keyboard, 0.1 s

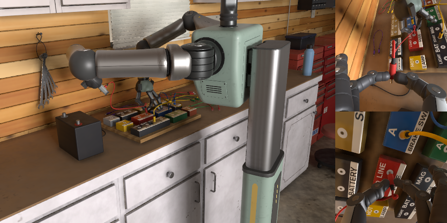R -125 561 1656, 5 99 -10, 93 -8 -36, 4, tips 0 -11 143, 23 77 145, 0 11 146, -23 87 142. L -312 421 1521, 25 65 72, 65 44 -62, 5, tips 0 13 128, 23 -87 142, 0 -9 130, -23 -89 140. Base. Camera 658, -1 33 94, 100 2 0

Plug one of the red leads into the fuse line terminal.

R> f1 w2 x4 L> w1 x5
